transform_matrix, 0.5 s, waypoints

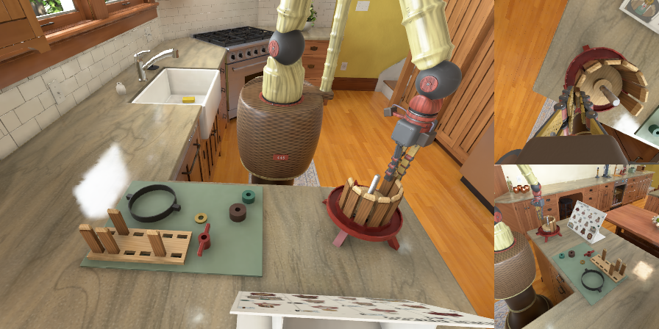R 460 292 184, -1 1 -100, 48 -88 -2, 10. Base. Camera 1028 -127 653, -79 -1 -62, -2 100 1
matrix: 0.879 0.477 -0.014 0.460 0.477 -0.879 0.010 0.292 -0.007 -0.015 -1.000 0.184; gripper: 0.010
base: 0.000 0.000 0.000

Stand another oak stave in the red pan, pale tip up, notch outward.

matrix: 0.880 0.476 -0.001 0.460 0.476 -0.880 -0.001 0.292 -0.001 0.000 -1.000 0.171; gripper: 0.000
